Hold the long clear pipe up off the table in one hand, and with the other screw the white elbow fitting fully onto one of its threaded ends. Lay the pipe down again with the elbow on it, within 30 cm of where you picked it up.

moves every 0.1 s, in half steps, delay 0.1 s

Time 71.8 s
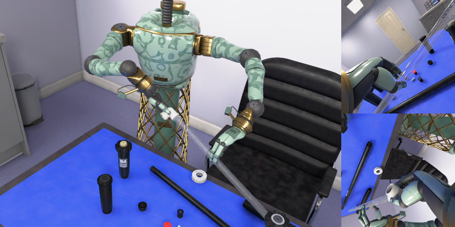C534 R502651474567532434531569565018t510523604i519550605m503557605e431634526 L539667439469593481558534574014t513474604i519447606m503446605e571614514

R500500506518510479500
R498502506518510479500
R498500506515508485500
R498498506509506491500 Lt506466482i498528485m501515492
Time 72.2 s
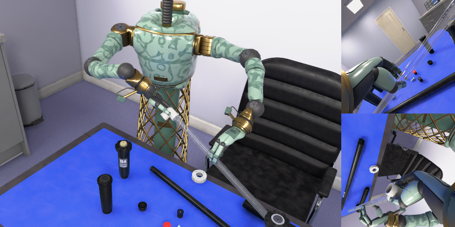C534 R502651475568532433541559570017t511523604i520550605m503557605e430636527 L539667439469593481558534574014t512473604i519447606m503446606e571614514

hold
Rt512538479i497477488
L500498504498498502500
hold
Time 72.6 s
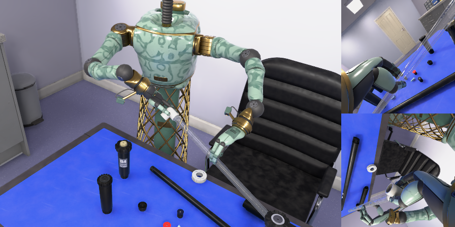C534 R502651475567532433545555571017t511523604i519550605m502557605e430637527 L539667439469593481558534574014t512473604i517447606m504445605e571614514

hold
R496500506509504493500 L500496506
R496500506515508485500
R498500506515508485500
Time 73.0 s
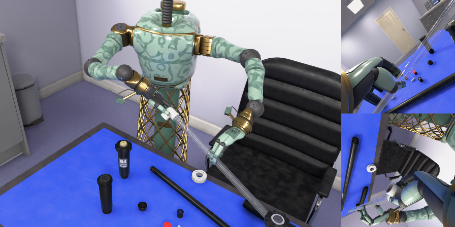C534 R502651475567532433546552572017t512524604i518551605m502556605e430637528 L539667439469593481557534574014t512473603i517447606m504445605e571614514

R498500506511508489500t504536481m502489495 Lt504475486i500518491m500508497
Rt498535482m502491497 L498498506t505478487m500504500
R498500504502502498500 Li499519490
Rt495535482 Lt505477486i499521489m500505499
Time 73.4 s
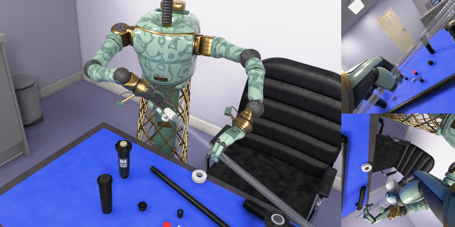C534 R502651475567532433553542573013t525525603i516551605m503551603e429639528 L539667439469593480557535574000t512460600i517456603m504457601e571614514

Li499522488m500506498
Rt494534482m500490496 L498498506t503482490i499517492m500504498
L497500508t501494497i499506497m500501499
R498500504498502504500 L497500508t500501500i500499500m500498500
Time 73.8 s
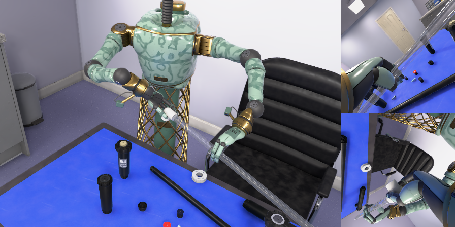C534 R502651475567532433553541574014t523525603i516551605m503552604e430639528 L539667438469593480557535574000t512460600i517456604m504459601e571614514

R496498504489498513500t494535482 L498502506502502502500t500501499i501498499m500497500
R496498504476494526500 L496504506504502504500t500502500i500497500m500496501
R498498502463488541500 L495508508504500504500t500503500i500497500m500495501
R498498502450484554500t495535482m502488495e517460485 L495508510504500504500t500516502i500485501m500488502
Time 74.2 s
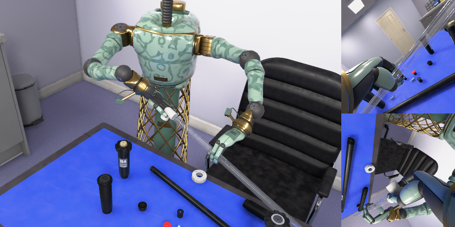C534 R502651475566533432547553571014t520525604i516551605m502553604e429637528 L539668439467593482557535574000t513464601i518453604m504456601e571615513

R498496504437478566500 L495506510504500504500t500522503i500481501m500484502
R498496504430472573500 L495504508t500519503i500486501m500481502
R496496502428470575500t497535482 L497500510t500509502i500495501m500484501
R496494500428470575500 L497498512500498500500i500501500m500491500
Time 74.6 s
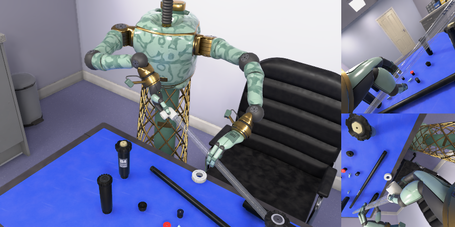C534 R502651475561533428500591542016t516525604i517551605m504555605e432626525 L538670439464592484556535575033t512483604i518436605m504438605e570617513

R498494502435472567500e527472494 L497496510m500501500
R500494502446474556500 L499494510498498498500m500506500
R498494502459478543500 L499492508496496498500i500501500
R498496502470484532500m500483494 L499492508496496498500
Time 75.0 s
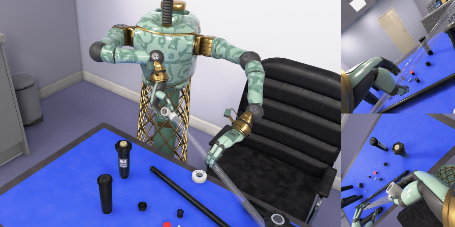C534 R502650474561531427447585492017t511524604i517551605m504557605e437618524 L538669440465592483555535576038t512485605i518436605m504433605e572616514

R500498504485492517500
L500496506498500498500
L500496506
Rt508535482i500478489m499482492
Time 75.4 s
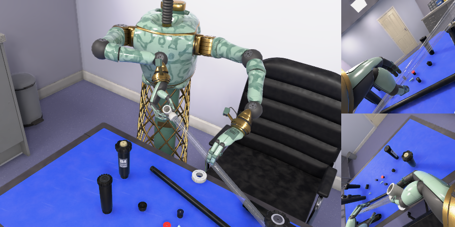C534 R502649474561531427435573477016t508525604i517550605m505557605e439616524 L539668440466592481554536576036t512485605i518437605m504436605e573614515

hold
hold
R496502504517508481500 L494500502500504498500
R496502504533518462500 L490502499502506498500
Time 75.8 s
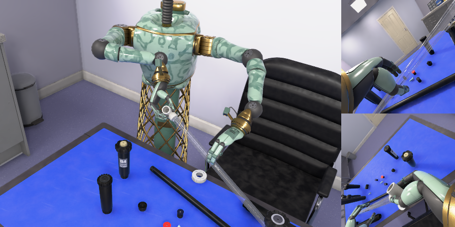C534 R502649474561531427435573478016t510524604i516550605m502556604e439616523 L539668441467592481554536576036t512485605i518437605m504436605e573614515

R494504502537522457500m502484495 L488504499502506500500
R496504502533520462500 L490504501500506500500
R498500504518512477500 L492500503
hold
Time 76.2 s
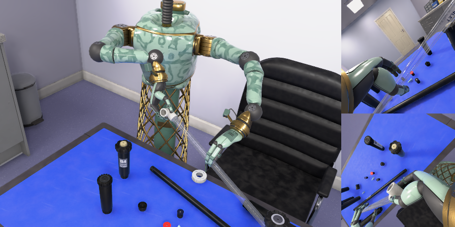C534 R501650474559534427457590507016t511524604i516550605m503556604e437619524 L537669439466593483558535574036t512485605i518437605m504436605e570616513

hold
hold
hold
hold
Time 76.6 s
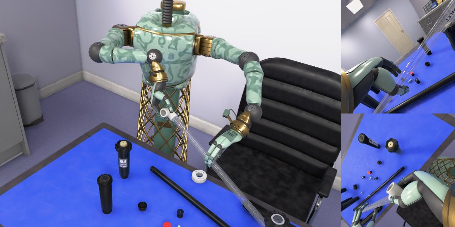C534 R501650474559534427460591510016t511524604i517550605m503556604e437619524 L537669439466593483558535573036t512485605i518437605m504436605e570616513

R496500502
R496500502
hold
hold
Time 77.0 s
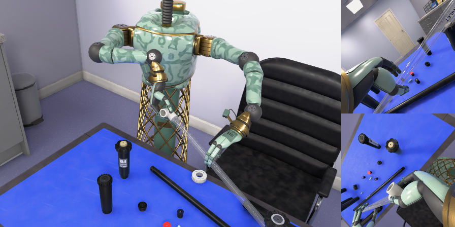C534 R501650474559534427460591510016t511524604i517550605m503556604e436620524 L536669439466593483558535573036t512485605i518437605m504436605e570616513

R498498504 L500498506t500496499i500504500m500504500
Rt506536481 L500498504500502500500t500495500
Lt500495500i500504500m500504500
Lt500496500i500504500m500504500
Lt500496500i500504500m500504500
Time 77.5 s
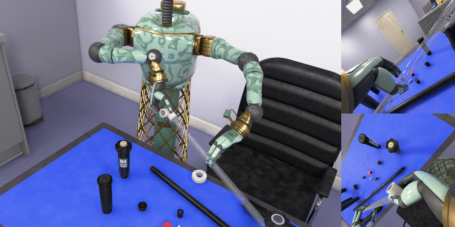C534 R501650474559534427460591510016t512524604i517551605m503556604e436620524 L537669439466593484559535573028t513481605i517440605m504440605e570616513

Lt500496500i500504500m500504500
Lt500496500i500505500m500504500
Lt500496500i500499500m500504500
Lt500496500m500499500
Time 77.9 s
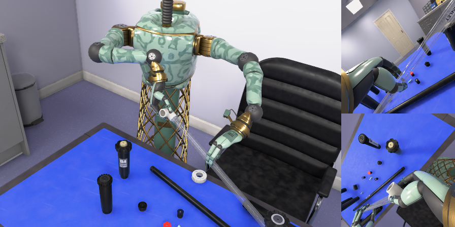C534 R501650474559534427460591510016t512524604i517551605m503555604e436620524 L537669439466593484559535573019t513476605i518445606m504445605e570616513

Lt500494498i500505498m500501499
Lt502483494i500514496m500506498
Lt503473488i499520493m500511496
R498498504500502496500 Lt503472487i499521493m500511496
R498500504507506488500 Lt503472487i499520492m500511496
R498500504515510481500
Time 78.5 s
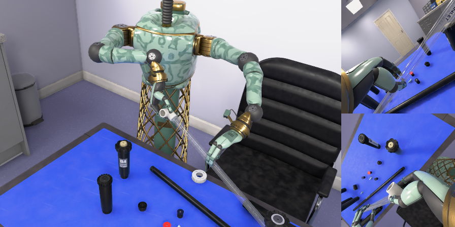C534 R501650474559534427461591511016t512524604i517551605m503555604e436620524 L537669439466593484559535573015t513474604i517446605m503446605e570616513

R498500504518510479500 Lt504472487
R498502504515510481500 Li499521491
R496500504507508486500
hold
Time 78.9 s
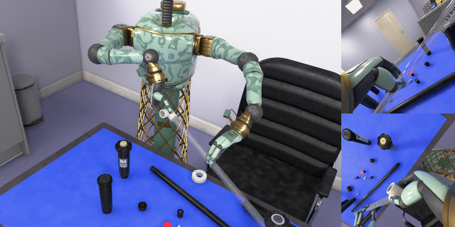C534 R501651474558536427474593525016t510524604i517550605m503556605e435621524 L537669439466593484559534573015t511473604i515446605m503445605e570616513

R498498504
R498498504498500498500
hold
R498498504
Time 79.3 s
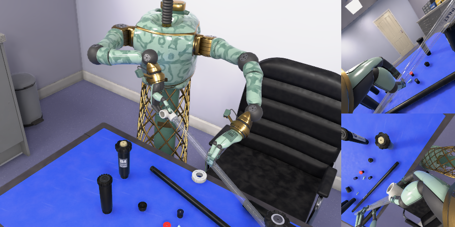C534 R501651474558536427476593526016t510524604i517550605m503556605e435622524 L537669439466593484559534573015t511473604i513446605m502445605e570616513

R498498504500502496500t508536481m501484494
R498500506509506487500
R498500506516512479500
R496500504511510485500
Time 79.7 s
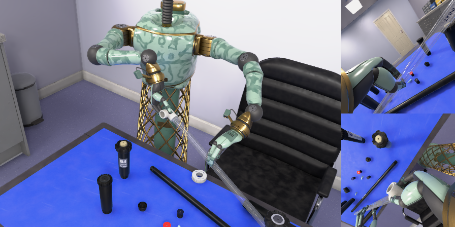C534 R501651474558536427482593532016t510524604i517550605m504556605e435622524 L537669439466593484559534573015t511473604i513446605m503445605e570616513

Lt505473487m501512494
Rt511536481m500483493
hold
Rt508528488i500483492m499487495 Lt504474489m501511495
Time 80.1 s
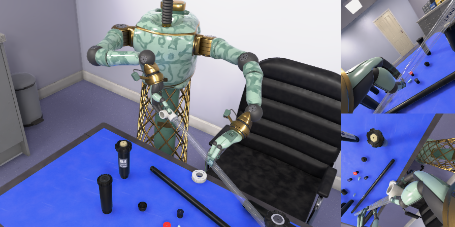C534 R501651474557537427486592536016t509525604i517550605m505557605e435623524 L537669439466593484559534573015t511473604i513446605m503446605e570616513

R498498506t502510497i500494498m499495499 Lt504476490i504519493m501510496
R496498506t499499500i499501500m500501500 Lt504478491i504518493m501509496
R496498506t499498500i499502500m500502501 Lt503479492i502517494
Rt500497500i499503500m500504501 Lt502480492i499515494
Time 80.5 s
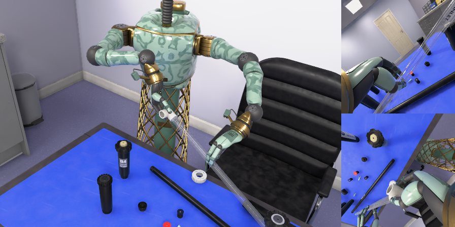C534 R500651474557537427486592535019t508523604i518552605m504557604e434623524 L537669439466593484559534573015t513473604i519446605m503446605e570616513

Rt500496500i499503500m500505501 Li499514495m500508497
R496498506t503488500i499515500m500512500 Lt501480493
R489496513t503482500i500523499m500522498 Lt501481493
R482490523t503485500i500518499m499516499 Lm501507497
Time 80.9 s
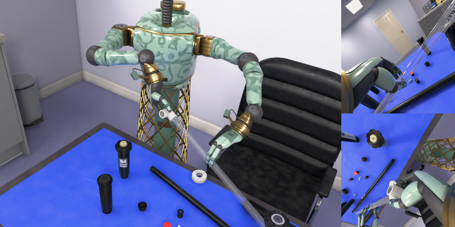C534 R500651475558536427487593535037t510515604i517562606m504567606e434623524 L537669439466593484559535573015t513474604i518446605m503447605e570617513

R474484532t502491500i501509500m499505500e473504508
R465480538
R461480541m500497500
R463480541m500498500 L498500506500500498500
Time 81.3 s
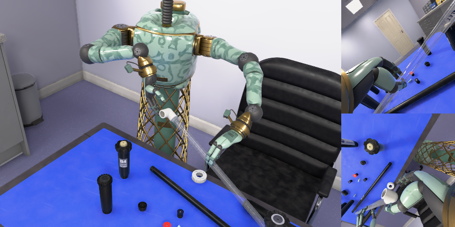C534 R494647481557536426487593535061t512503604i518576606m503577605e427623527 L537669439466593484559535573015t513474604i519447605m504447604e570616513

R465480540 L495510508501502492500
R467482536 L493524512501504486500
R474486530 L489538513501506480500
R480490523 L487548515504506474500
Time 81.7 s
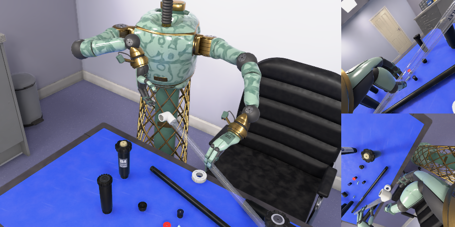C534 R486643489557536426487593535060t512503604i518575606m503576605e419621531 L536674440473595485563529572015t513474604i519447605m504447604e568617512

R489494513 L485552515504508472500
L485552515504508472500
L487552515504508472500
L487550517504508472500
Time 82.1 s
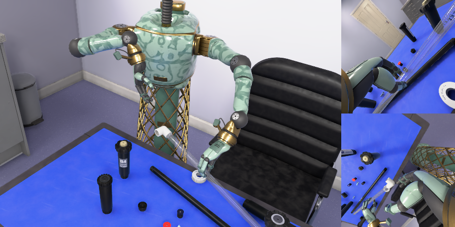C534 R485642491557536426487593535060t512503604i518575606m503575605e417620533 L534686442492599489571513569015t513474604i519447605m504446604e563618509

L487542515502506476500
L489532513501504482500
L493516510501504490500
hold
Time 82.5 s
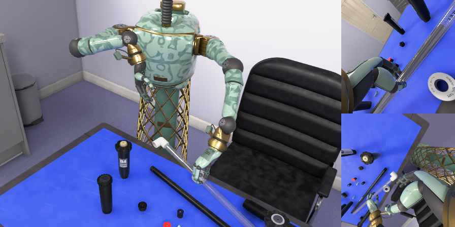C534 R485642491557536426487593535060t512503604i518575606m503575605e417620533 L532695444508599491575500566015t513474604i519447605m504447604e556620507

L500498506500500500500
hold
hold
hold
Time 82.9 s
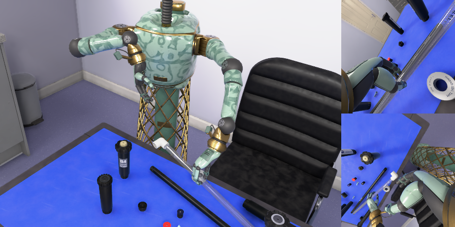C534 R485642491557536426487593535060t512503604i518575606m503575605e417620533 L532695444508599491576500566015t513474604i519447605m504447604e555620507

L498514506496498496500
L495530508492496493500
L495536510491496491500
L495538510493498491500
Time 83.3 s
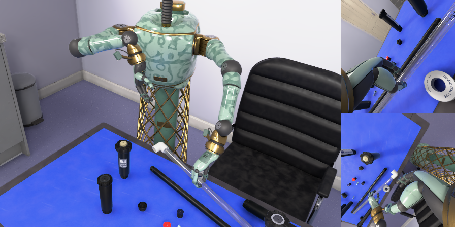C534 R485642491557536427487593535060t512503604i518575606m503575605e417620533 L532700445512599488574499567015t513474604i519447605m504446604e555622506

L497530508494498496500
L498520506496498498500
L498508506
hold
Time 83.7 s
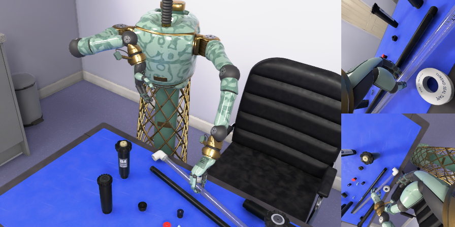C534 R485642491557536426487593535060t512503604i518575606m503575605e417620533 L531706445515598484573499568015t512475604i519447605m504447604e554626506

hold
hold
Lt502485496i499510497m500505499
L500496506t501495499i500503499m500502500
Lt500501500i500499500m500499500
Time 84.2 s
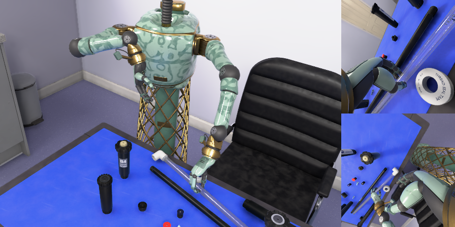C534 R485642491557536427487593535060t512503604i518575606m503575605e417620533 L531706445515598484573500568015t512475604i519447605m504447604e554627506

Lt500502500i500498500m500498500
Lt500502500i500497500m500496500
L498494504t500503500i500496500m500495500
L498480504t500508500i500492500m500493500
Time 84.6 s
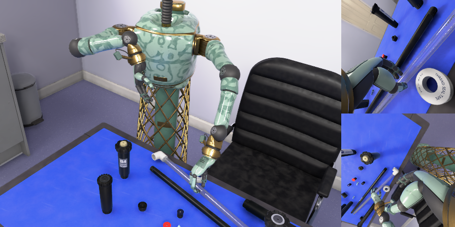C534 R485642491557536426487593535060t512503604i518575606m503575605e417620533 L531706445515598484573499568020t513477605i519445605m504444605e554626506

L500464504t500507500
L500442504i499495500m500496501
L500424504
L500418506
